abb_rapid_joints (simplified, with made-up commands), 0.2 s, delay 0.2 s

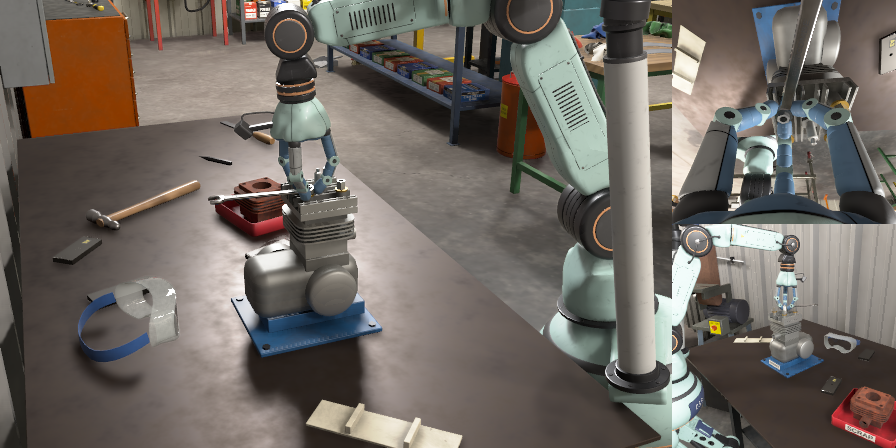R joints -25 11 81 -5 84 110, 417 184 258, -8 -4 -100, 11 -99 3, 15, tips 0 -16 146, 13 8 146, -12 8 145. Torso joints 207. Base. Camera -22 1242 711, 32 -86 -41, -94 -34 0
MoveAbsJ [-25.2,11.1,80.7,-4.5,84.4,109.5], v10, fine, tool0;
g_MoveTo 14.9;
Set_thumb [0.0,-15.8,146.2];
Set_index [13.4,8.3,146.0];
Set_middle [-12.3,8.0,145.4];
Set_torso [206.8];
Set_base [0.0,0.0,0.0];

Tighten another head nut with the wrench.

MoveAbsJ [-25.1,4.6,89.1,-4.4,73.4,109.5], v200, fine, tool0;
g_MoveTo 0.0;
Set_thumb [0.0,-1.9,139.5];
Set_index [-2.6,-2.6,136.1];
Set_middle [1.6,-3.0,136.5];
Set_base [0.1,-0.2,0.0];
